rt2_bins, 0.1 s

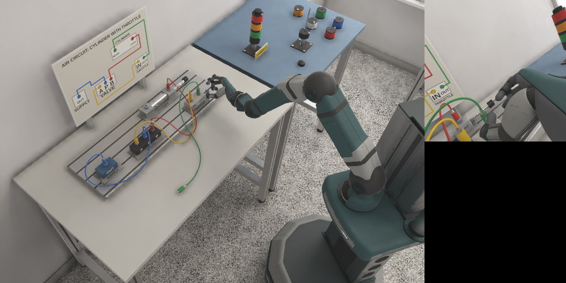R 427 -609 949, 87 -41 -28, -38 -91 15, 15, tips 17 26 106, 17 68 107, 7 44 73. Base. Camera 748 517 2095, -18 -59 -79, -96 29 0

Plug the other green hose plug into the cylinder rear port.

0 125 134 144 130 135 128 213 128 128 128 128 128 128 128 128 128 128 128 128
